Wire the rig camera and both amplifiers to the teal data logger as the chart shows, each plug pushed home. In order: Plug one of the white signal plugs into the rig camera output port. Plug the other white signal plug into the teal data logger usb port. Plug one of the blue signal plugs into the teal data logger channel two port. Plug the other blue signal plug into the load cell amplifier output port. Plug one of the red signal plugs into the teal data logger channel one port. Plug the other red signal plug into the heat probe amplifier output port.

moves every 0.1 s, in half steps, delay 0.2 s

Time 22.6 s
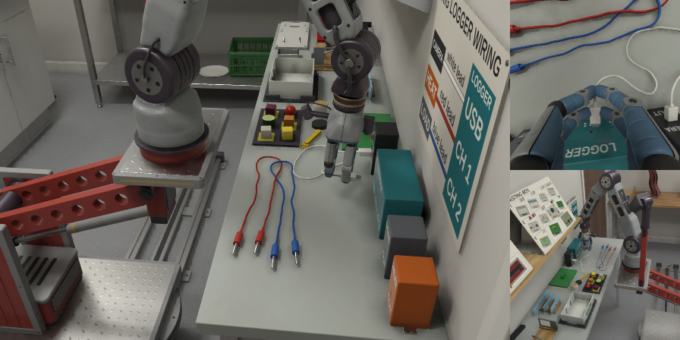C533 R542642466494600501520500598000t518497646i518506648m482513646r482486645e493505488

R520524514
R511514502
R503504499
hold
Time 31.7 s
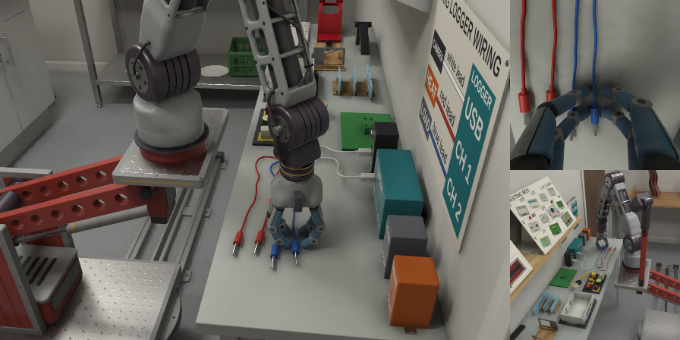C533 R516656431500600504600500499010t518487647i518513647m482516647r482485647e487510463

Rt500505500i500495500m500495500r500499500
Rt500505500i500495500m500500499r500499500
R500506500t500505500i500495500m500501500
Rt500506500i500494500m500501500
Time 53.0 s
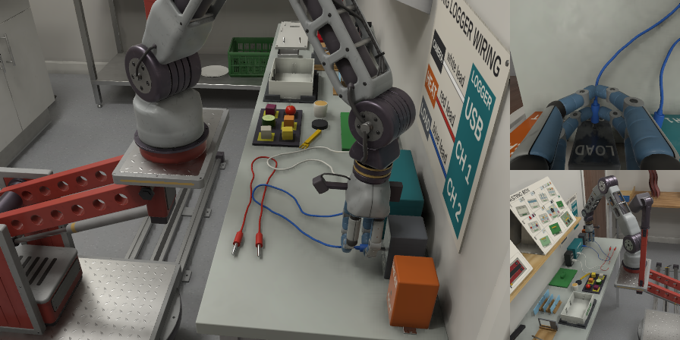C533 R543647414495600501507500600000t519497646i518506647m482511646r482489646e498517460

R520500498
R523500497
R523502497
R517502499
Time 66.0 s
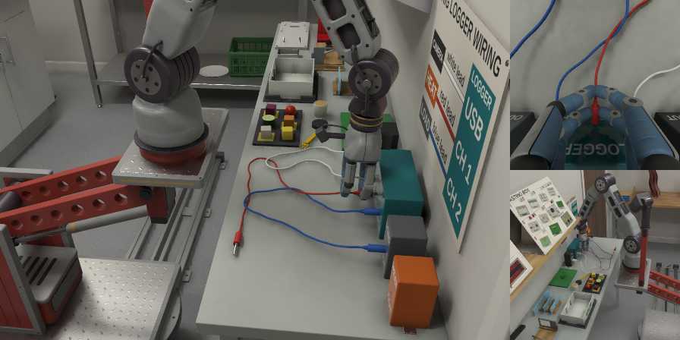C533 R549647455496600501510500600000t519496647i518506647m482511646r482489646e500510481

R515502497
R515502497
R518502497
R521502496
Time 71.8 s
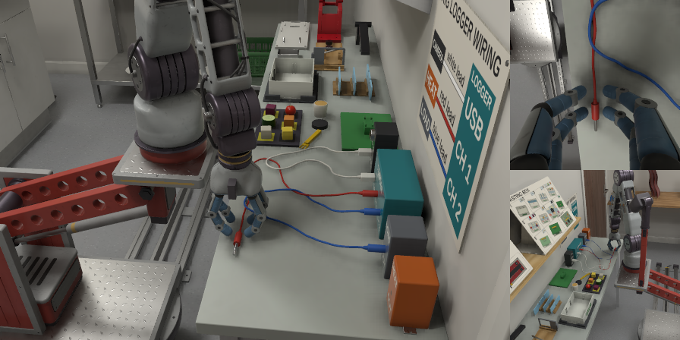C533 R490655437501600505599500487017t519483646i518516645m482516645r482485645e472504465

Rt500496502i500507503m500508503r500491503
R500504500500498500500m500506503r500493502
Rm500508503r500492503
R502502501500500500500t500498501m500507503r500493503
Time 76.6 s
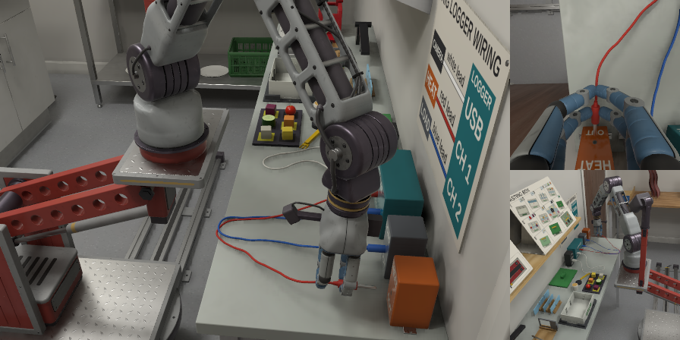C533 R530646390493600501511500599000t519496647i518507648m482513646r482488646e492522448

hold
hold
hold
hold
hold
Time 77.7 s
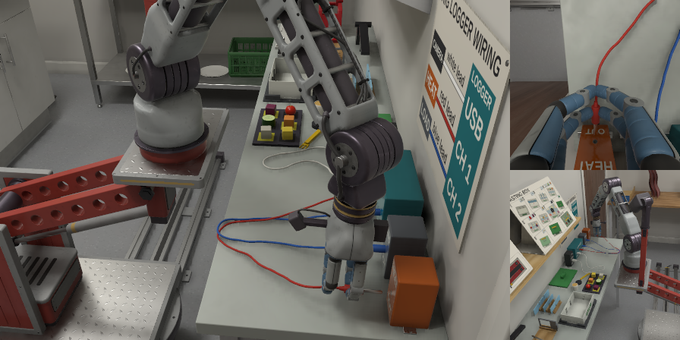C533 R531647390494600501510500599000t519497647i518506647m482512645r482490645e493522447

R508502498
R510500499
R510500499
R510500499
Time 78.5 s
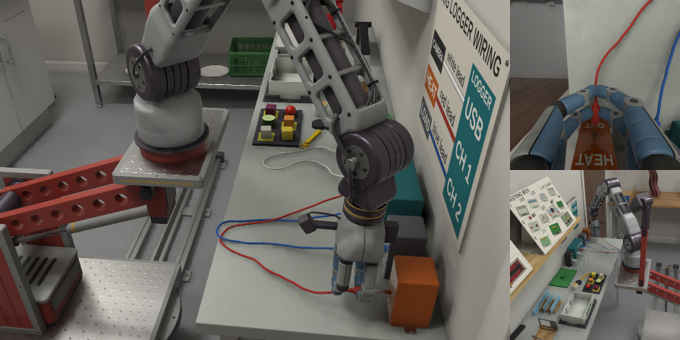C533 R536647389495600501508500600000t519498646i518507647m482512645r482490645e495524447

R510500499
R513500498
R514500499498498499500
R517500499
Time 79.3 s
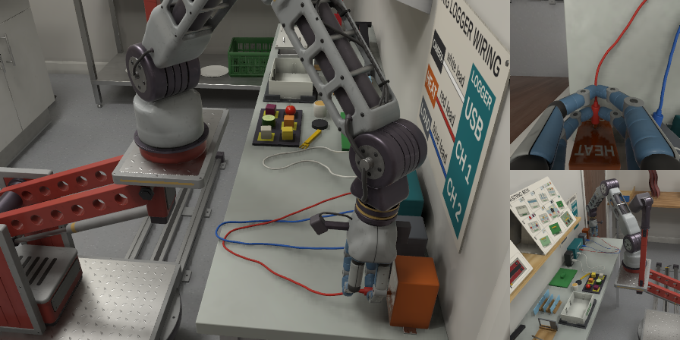C533 R539647388495600500507500600000t519498646i518507647m482512645r482490645e497526446

R523502497
R520502498
R517502499
R516502500
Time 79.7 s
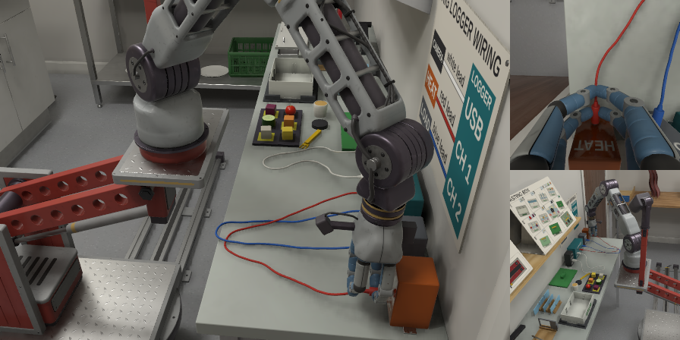C533 R541647388495600500507500600000t519498646i518507647m482512645r482489645e498527446

R514502499
R517502499
R520502498
R522502499
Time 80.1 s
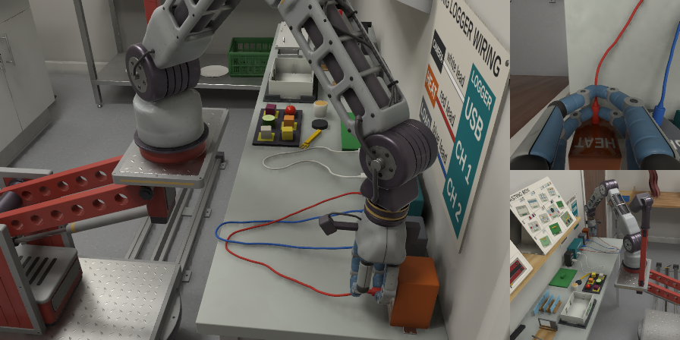C533 R542647388495600500507500600000t519498646i518507647m482512645r482490645e498527446

R500502500500500500500
R500502500
hold
hold
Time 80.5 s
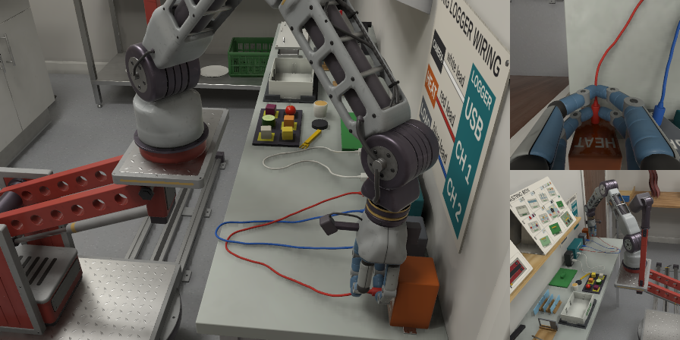C533 R542647388494600501507500600000t519498646i518507647m482511645r482489645e498527446

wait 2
R501502503499500497500
R498502503
R497502501
hold
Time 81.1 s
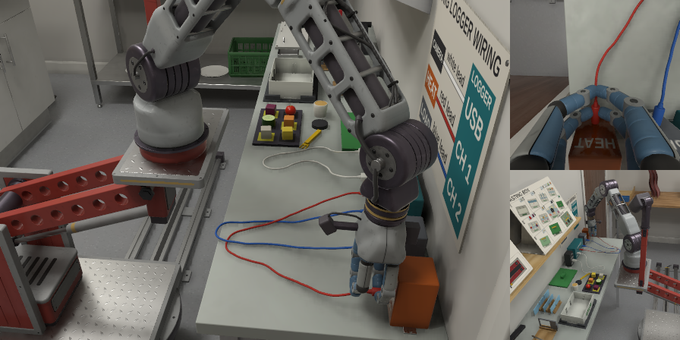C533 R542647388495600500508500600000t519498646i518507647m482511645r482489645e498526446

hold
R499502502t499526482i500461471m500465477r500535477
R502502501t499505494i500484488m500485491r500515491
Rt499481500i500515499m500511500r500488500
R500500500t500475500i500527500m500521501r500478501
R490486501t500476502i500531502m500524502r500475502
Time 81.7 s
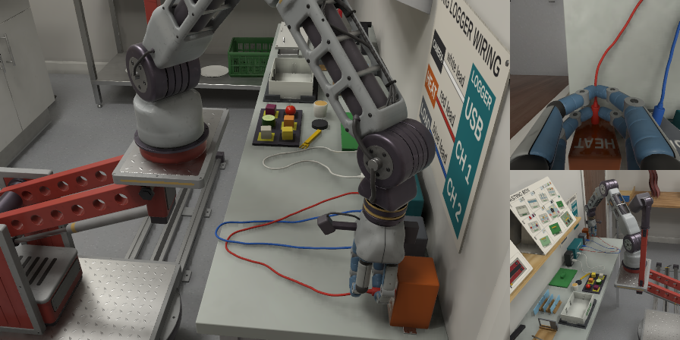C533 R542647388495600500508500600000t518494645i518506645m482513645r482488645e498526446

R476468502t500484501i500521501m500517502r500483502
R456446504499502497500i500507500m500506500r500494500
R440430507t500496500
R430418508500504496500m500499500r500501500
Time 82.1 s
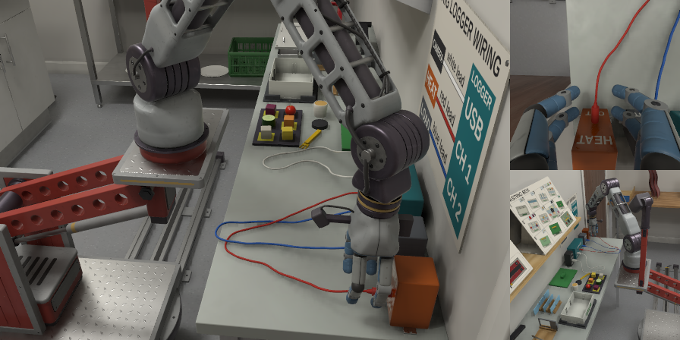C533 R537641389496600500508500600050t518469647i518535647m482534647r482466647e493521449

R430422508500504496500i500499500r500501500
R436430506499504497500i500499500
R448444506501502498500
R463456504
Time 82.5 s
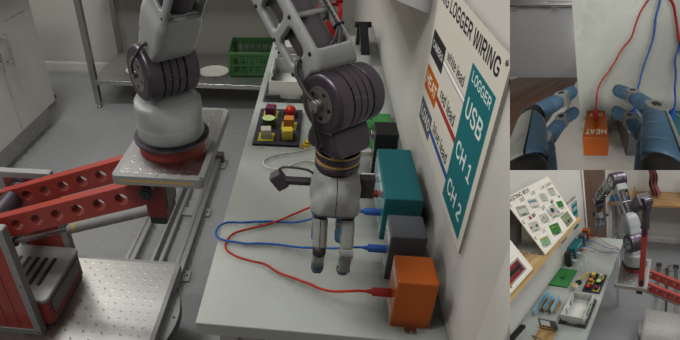C533 R523625390500600499511501599051t518467647i518534647m482533647r482467647e480510458

R476468502
R487484502
hold
hold
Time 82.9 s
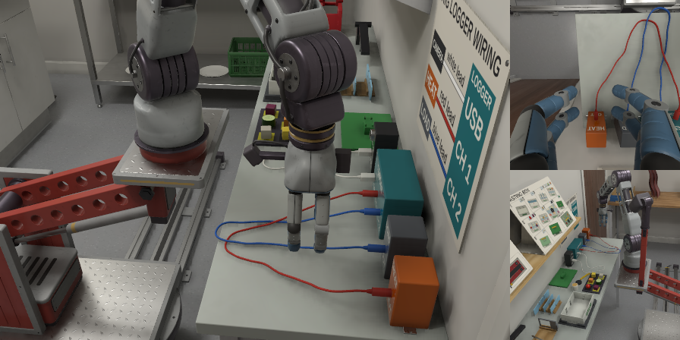C533 R516617391500600500511500599050t518467647i518533647m482533647r482467647e475507462

hold
R504500516
R505500538
R508502565
R511506588
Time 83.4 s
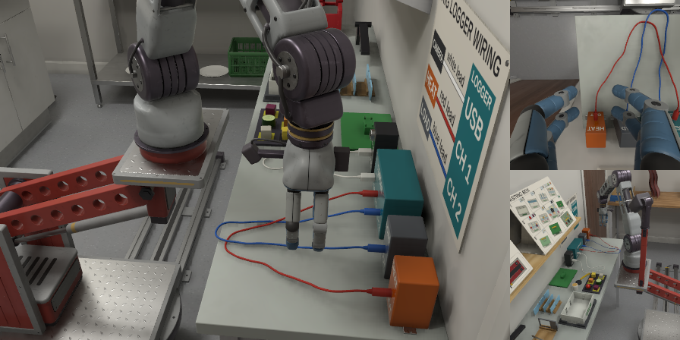C533 R517618394500600500511500599050t518467647i518533647m482533647r482467647e475505464

R516506610500502500500
R518506622
R517506629
R517506629
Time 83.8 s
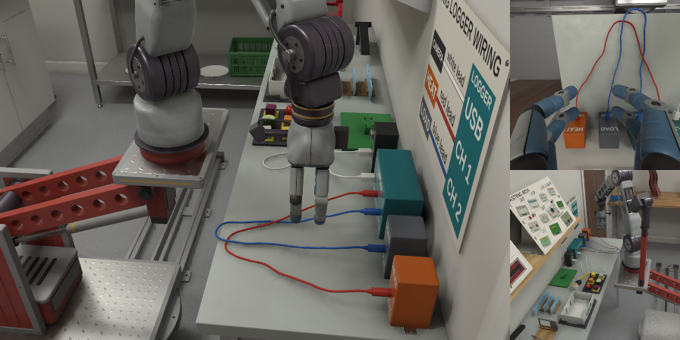C533 R520619414500600499512501599050t518467647i518533647m482533647r482467647e473500477

R517506629
R517506629
R517506629
R517506624
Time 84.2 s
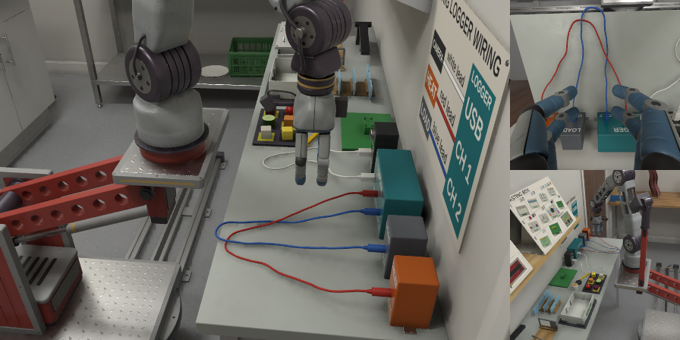C533 R524620441499600499512501599050t518467647i518533647m482533647r482467647e468496490

R515506616503500499500
R513504603
R512504586
R510502569
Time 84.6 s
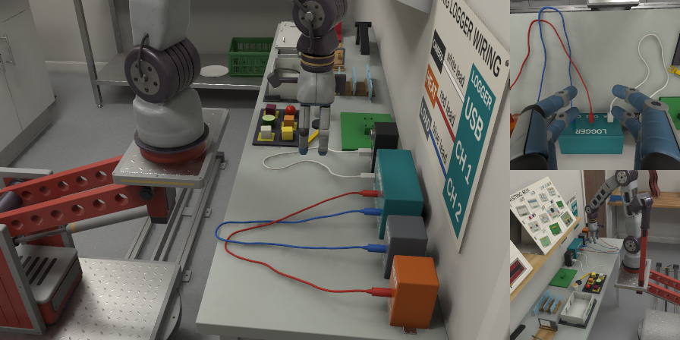C533 R527621467500600499512501599050t518467647i518533647m482533647r482467647e464495499

R509502552
R506502536
R503502518
R501500505
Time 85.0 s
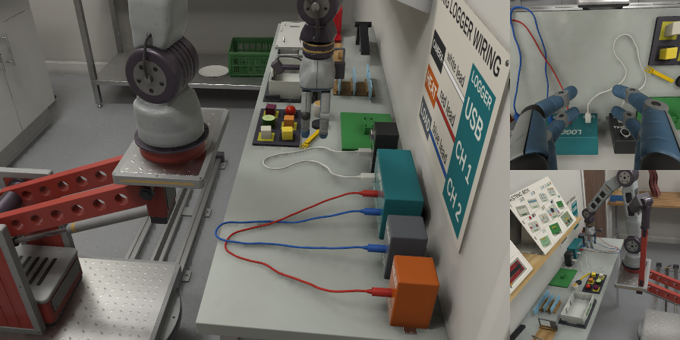C533 R529622481500600499512501599050t518467647i518533647m482533647r482467647e464494502

hold
hold
hold
hold
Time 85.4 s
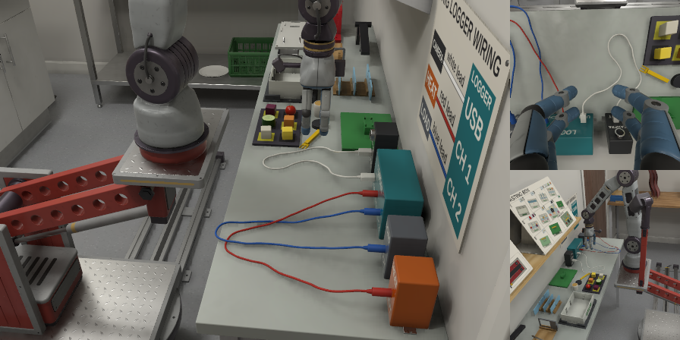C533 R530622482500600500512500599050t518467647i518533647m482533647r482467647e464494502

hold
hold
hold
hold
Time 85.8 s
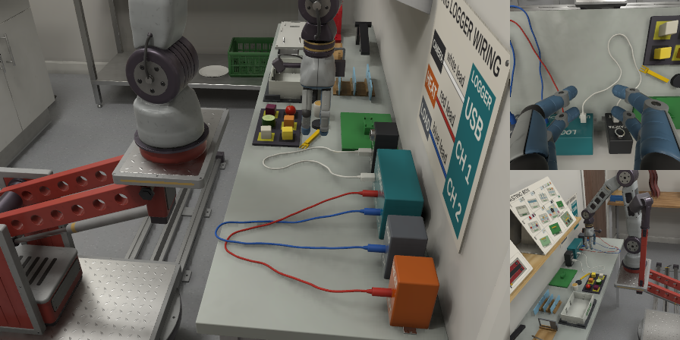C533 R530622482500600500512500599050t518467647i518533647m482533647r482467647e464494502

hold
hold
hold
hold
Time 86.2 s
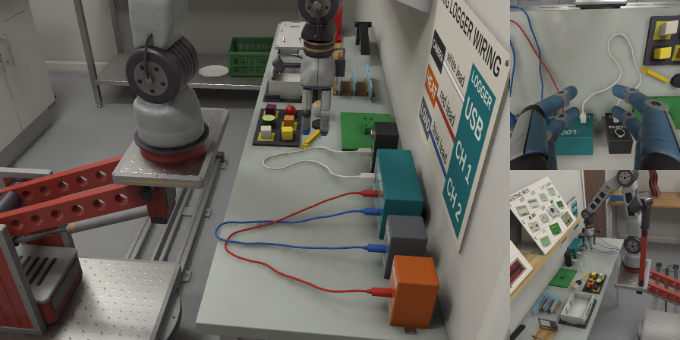C533 R530622482500600500512500599050t518467647i518533647m482533647r482467647e464494502

done
